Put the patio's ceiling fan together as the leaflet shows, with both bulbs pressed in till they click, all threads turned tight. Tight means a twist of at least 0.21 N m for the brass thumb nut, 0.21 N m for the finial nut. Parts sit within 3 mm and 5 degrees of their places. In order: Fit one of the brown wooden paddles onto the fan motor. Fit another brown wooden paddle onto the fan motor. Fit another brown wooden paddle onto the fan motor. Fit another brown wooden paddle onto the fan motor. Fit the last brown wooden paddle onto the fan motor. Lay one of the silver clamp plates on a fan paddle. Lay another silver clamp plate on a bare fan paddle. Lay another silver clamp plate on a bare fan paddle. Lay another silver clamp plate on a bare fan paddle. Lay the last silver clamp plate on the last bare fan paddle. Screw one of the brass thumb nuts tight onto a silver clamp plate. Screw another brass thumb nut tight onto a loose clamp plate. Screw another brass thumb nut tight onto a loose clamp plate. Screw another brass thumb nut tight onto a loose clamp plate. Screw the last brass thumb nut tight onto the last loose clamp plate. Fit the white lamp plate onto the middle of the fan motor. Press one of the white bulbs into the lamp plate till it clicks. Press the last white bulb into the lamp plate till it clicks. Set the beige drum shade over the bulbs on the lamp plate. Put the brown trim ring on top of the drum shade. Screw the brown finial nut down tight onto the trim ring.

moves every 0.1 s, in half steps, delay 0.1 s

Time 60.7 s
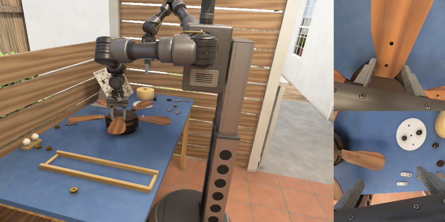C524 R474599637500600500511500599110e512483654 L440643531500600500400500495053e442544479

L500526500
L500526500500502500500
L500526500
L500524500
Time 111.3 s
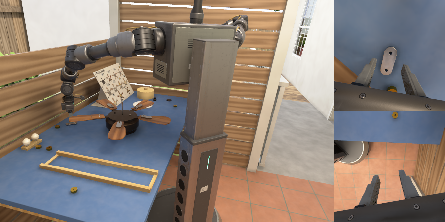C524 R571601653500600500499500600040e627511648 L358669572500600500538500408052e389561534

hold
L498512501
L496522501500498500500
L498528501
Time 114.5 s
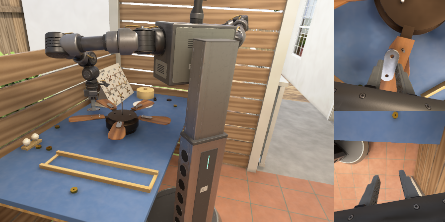C524 R571601653500600500499500600040e627511648 L400640556500600500536500407026e380543505

hold
L509506484e500494494
L519510470500498500500
L521516468
L516522478500498500500
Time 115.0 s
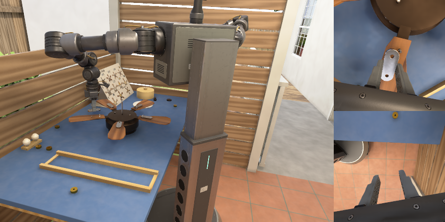C524 R571601653500600500499500600040e627511648 L401640553500600500536500407026e380543504

L507528489
L502532495
L500532500
L500530500
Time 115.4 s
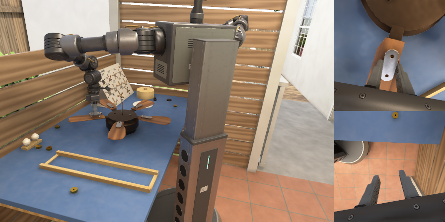C524 R571601653500600500499500600040e627511648 L403645550500600500537500407026e381545503

L498520501
hold
hold
hold
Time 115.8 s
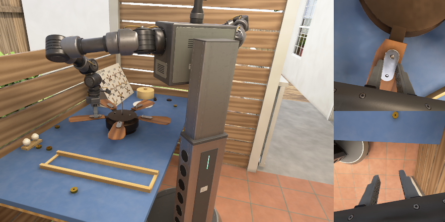C524 R571601653500600500499500600040e627511648 L403648550500600500537500407026e381547504

L499506498500500500514
hold
hold
hold
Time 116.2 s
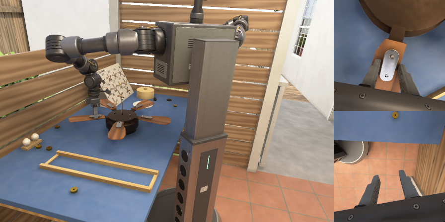C524 R571601653500600500499500600040e627511648 L403649550500600500537500407040e381547504

L498498501
L498478501500498500500
L494456496500494500512
L471448476500470500500
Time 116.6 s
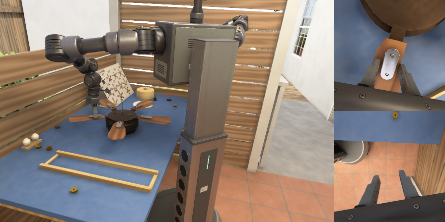C524 R571601653500600500499500600040e627511648 L403646550500600500538500407047e381546503

L444456454500442500500
L415476430500414500500
L399492416500398500500
L392508412500390500500
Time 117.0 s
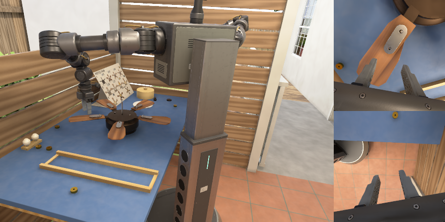C524 R571601653500600500499500600040e627511648 L391639541500600500571500430052e381541491

L392514412500388500500
L394526414500386500500
L397538417500388500500
L402552419498390501500
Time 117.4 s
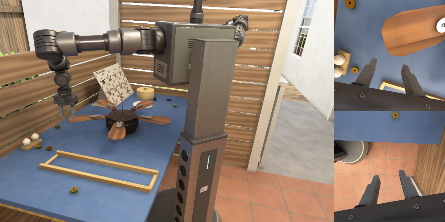C524 R571601653500600500499500600040e627511648 L371642524501600500600499497052e385539476

L402562419498388501500
L403568421498388501500
L407570426501392502500e491526535
L419568437501408502500
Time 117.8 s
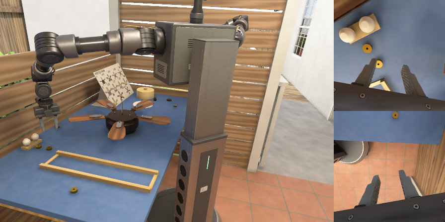C524 R571601653500600500499500600040e627511648 L352653509501600500575499566052e385542476

L437566452501428502500
L464564470499456503500
L485558488499480503500
L497538499
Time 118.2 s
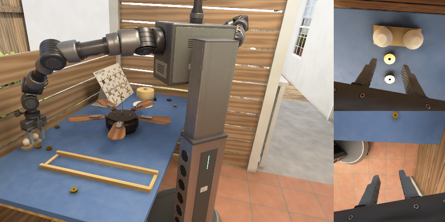C524 R571601653500600500499500600040e627511648 L341665500500600500541500591052e384550485

L500518500500500500500
hold
hold
hold
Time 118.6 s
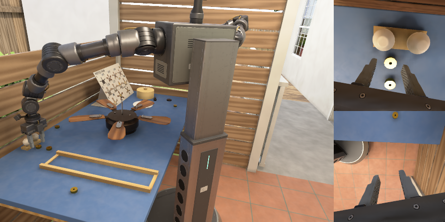C524 R571601653500600500499500600040e627511648 L341668500500600500540500592052e384554487

hold
L501502502
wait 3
L501512502
L501524504
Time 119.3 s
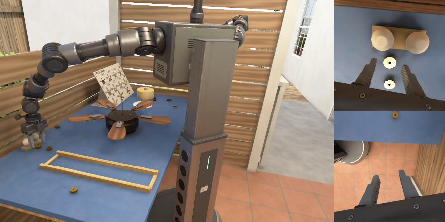C524 R571601653500600500499500600040e627511648 L341669500500600500540500591052e384554487

L501530504
L500528500500500500463
L499518498
hold
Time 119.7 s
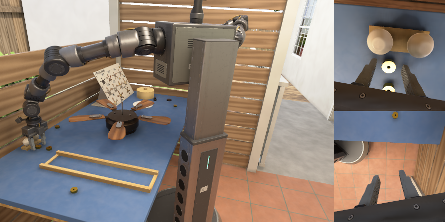C524 R571601653500600500499500600040e627511648 L341673501500600500540500591052e384557490

hold
hold
hold
L500498500
L500478500
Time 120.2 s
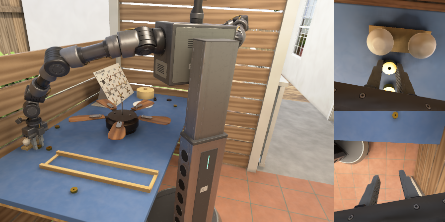C524 R571601653500600500499500600040e627511648 L341674500500600500540500591026e384558490

L503454503
L515428514500502500500
L533414527500506500500
L552406541500510500500
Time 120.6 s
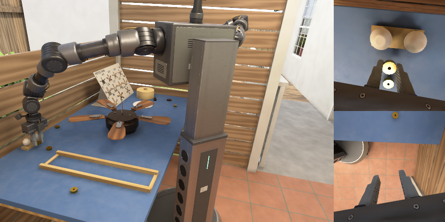C524 R571601653500600500499500600040e627511648 L342666501500600500541500591026e384551485

L567406553500512500500
L579414564499512498500
L588426571499512498500
L594444578499514498500
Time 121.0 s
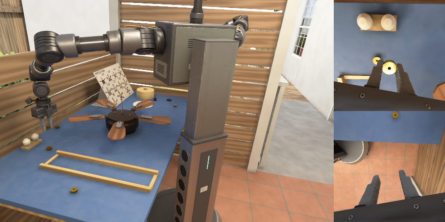C524 R571601653500600500499500600040e627511648 L354648510499600500547501588026e385540474

L599464580501514497500
L603482585501514497500
L606494586499512498500
L608500586500512500500e481510568
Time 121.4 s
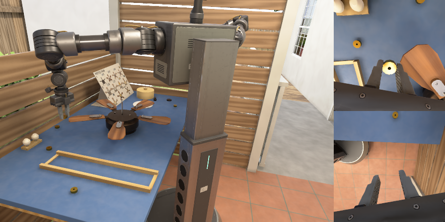C524 R571601653500600500499500600040e627511648 L372639525500600500555500584026e385539475

L606502586500512500500
L599502580500512500500
L592502572499512498500
L573502558
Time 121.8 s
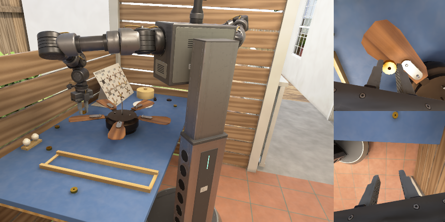C524 R571601653500600500499500600040e627511648 L392639542499600500561501579026e382542490

L552502541502506499500
L527502523
L511502507
L502502499499500498500
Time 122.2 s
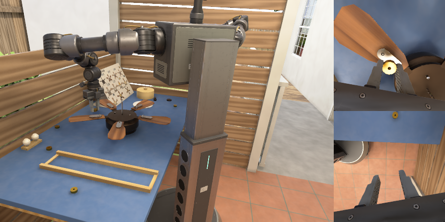C524 R571601653500600500499500600040e627511648 L403639550500600500565500576026e381544501

hold
hold
hold
L515506506
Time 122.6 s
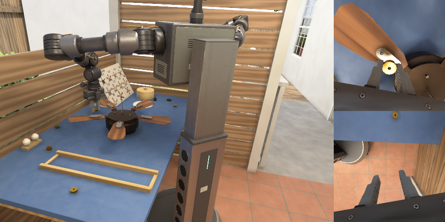C524 R571601653500600500499500600040e627511648 L403639550500600500565500576026e381545501

L529510511
L531518510
L520524508e501508523
L510524503
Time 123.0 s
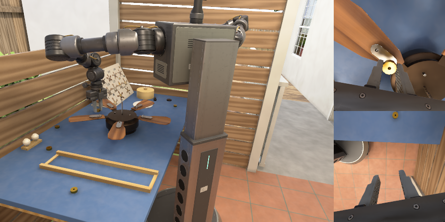C524 R571601653500600500499500600040e627511648 L407641552500600500565500576026e381546504

L503518501
L499516498
L499514498500508500500
L500510500501548502500
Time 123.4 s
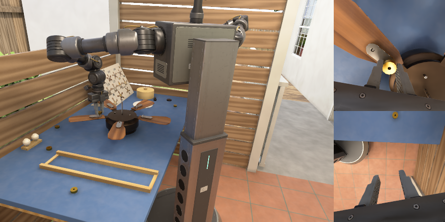C524 R571601653500600500499500600040e627511648 L409645552500600500565500576026e381548506

L498506501500594500500
L500504500500624500500
L499504498500632500500e499494504
L502504499500632500500
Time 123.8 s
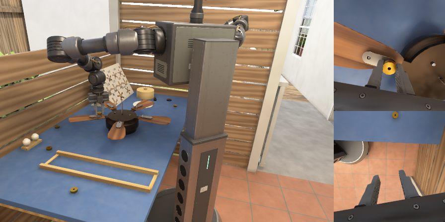C524 R571601653500600500499500600040e627511648 L409645552500600500593500536025e381548506

L502504499500634500500
L503504501500634500500
L503504501500632500500e498490507
L501504502500632500500
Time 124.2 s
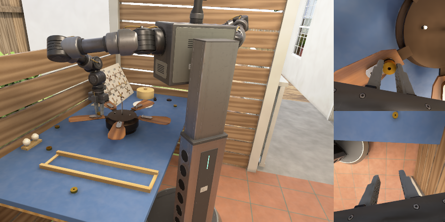C524 R571601653500600500499500600040e627511648 L409645552500600500587500451025e381547507

L499504503500632500500
L498504501500632500500
L497504499500632500500
L499504498500634500500e498492501
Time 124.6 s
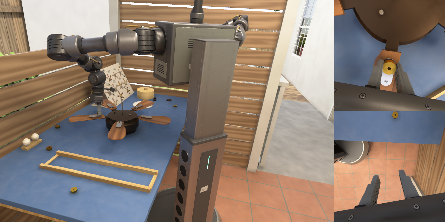C524 R571601653500600500499500600040e627511648 L409645552500600500519500402025e381546508

L499502498500634500500
L500502500500632500500
L500502500500634500500
L500502500500632500500e499492504
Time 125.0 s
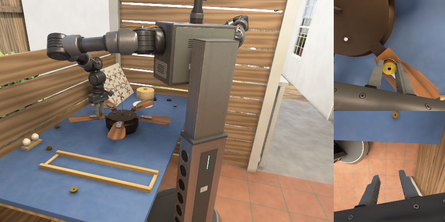C524 R571601653500600500499500600040e627511648 L409645552500600500428500430025e381545508

L500502500500632500500
L500502500500632500500
L500502500500634500500
L500502500500634500500e500492506
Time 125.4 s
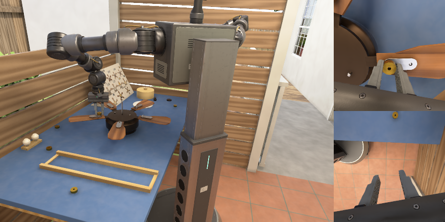C524 R571601653500600500499500600040e627511648 L409645552500600500400500498025e381544508

L500502500500632500500
L500502500500632500500
L501502502500632500500
L501502502500632500500
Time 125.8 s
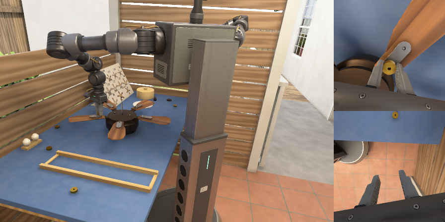C524 R571601653500600500499500600040e627511648 L408646552500600500435500576025e381543509

L501502502500624500500e499494504
L500502500500584500500
hold
L500502500500508500500
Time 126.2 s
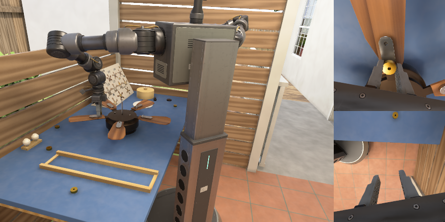C524 R571601653500600500499500600040e627511648 L408646552500600500506500600025e381543510

hold
hold
L500502500500452500512
L500502500500404500500e501498502
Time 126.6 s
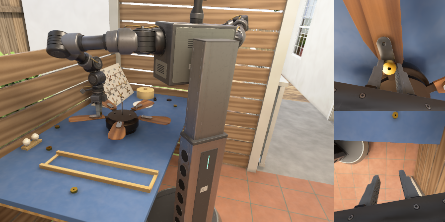C524 R571601653500600500499500600040e627511648 L408646552500600500503500600025e381543510

L500502500500370500500
L500502500500366500500
L500502500500366500500
L500502500500366500500
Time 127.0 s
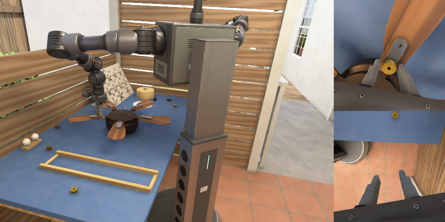C524 R571601653500600500499500600040e627511648 L409646552500600500434500575037e381543509

L500502500500368500500e499500498
L500502500500368500500
L500502500500366500500
L502502499500366500500
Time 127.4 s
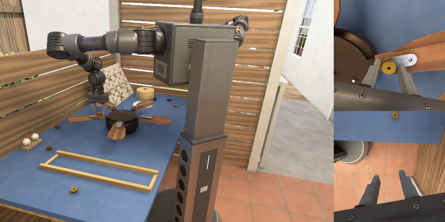C524 R571601653500600500499500600040e627511648 L408645552500600500400500497037e381544509

L499502498500366500500
L500502500500368500500e501498504
L500502500500368500500
L501502502500368500500
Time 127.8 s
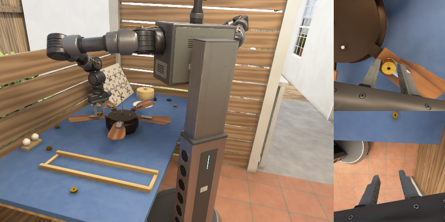C524 R571601653500600500499500600040e627511648 L408646552500600500439500421037e381545508

L502502499498366501500
L500502500500366500500
L500502500500366500500
L499502498500366500500e501504497
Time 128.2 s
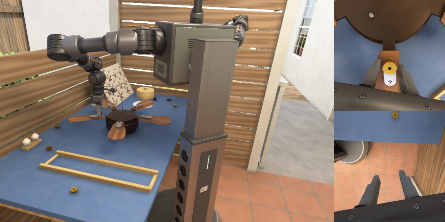C524 R571601653500600500499500600040e627511648 L409645552500600500521500402037e381546508

L500502500500366500500
L500502500500366500500
L501502502500366500500e500500500
L500502500500368500500
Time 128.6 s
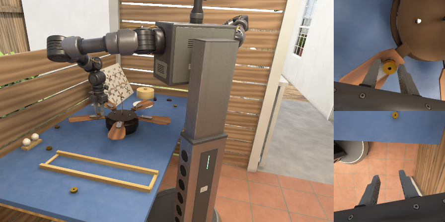C524 R571601653500600500499500600040e627511648 L408646552500600500589500454037e381547507

L500502500500366500500
L501504497500366500500
L500502500500368500500e500502500
L500502500500382500479
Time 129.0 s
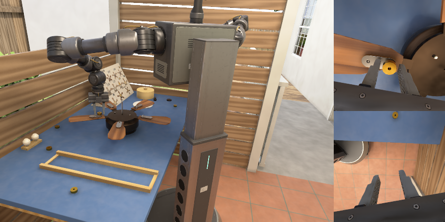C524 R571601653500600500499500600040e627511648 L409646552500600500587500548037e381548506

L501500502500464500500
L502502499500558500500
L500502500500620500500e499492503
L500502500499634498500
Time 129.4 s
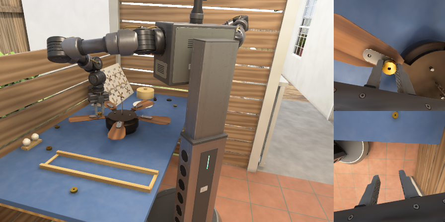C524 R571601653500600500499500600040e627511648 L409645552500600500593500537026e381548507

L500502500500634500500
L500504500500634500500
L500504500500636500500e499494503
L500504500500636500500
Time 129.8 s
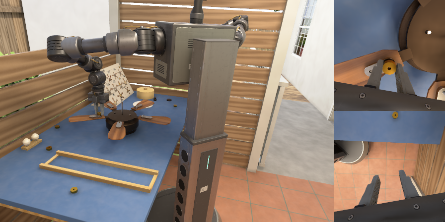C524 R571601653500600500499500600040e627511648 L409646552500600500592500462026e381547507

L500504500500636500500
L500504500500634500500
L498504501500636500500e499492504
L498504501500634500500
